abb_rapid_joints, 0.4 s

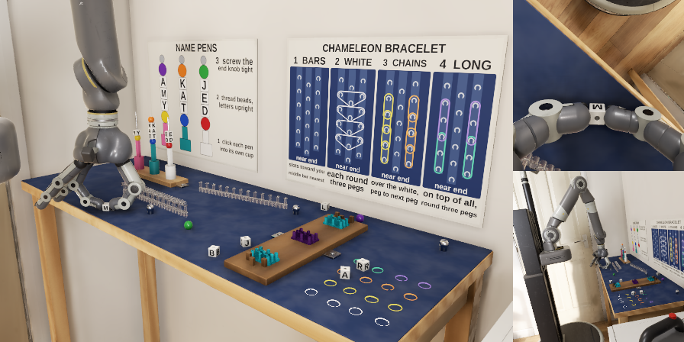R joints 3 33 17 135 -29 18 -92, 407 92 6, -3 4 -100, -54 84 5, 11, tips 0 -19 157, 30 123 158, 0 15 159, -30 118 163. Torso joints 761. Base. Camera -156 -706 336, 78 57 -26, 59 -81 0
MoveAbsJ [3.3,32.8,17.0,135.3,-29.0,18.0,-92.2], vmax, fine, tool0;
g_MoveTo 10.8;
Set_thumb [0.0,-19.3,157.5];
Set_index [30.3,123.2,158.0];
Set_middle [0.0,14.8,159.2];
Set_ring [-30.3,118.3,162.5];
Set_torso [761.2];
Set_base [0.0,0.0,0.0];

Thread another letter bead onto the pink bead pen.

MoveAbsJ [4.2,31.9,18.0,135.4,-28.8,19.1,-92.9], vmax, fine, tool0;
g_MoveTo 0.0;
Set_thumb [0.0,-16.3,156.8];
Set_index [30.3,110.2,168.2];
Set_middle [0.0,10.5,157.6];
Set_ring [-30.3,113.0,166.7];
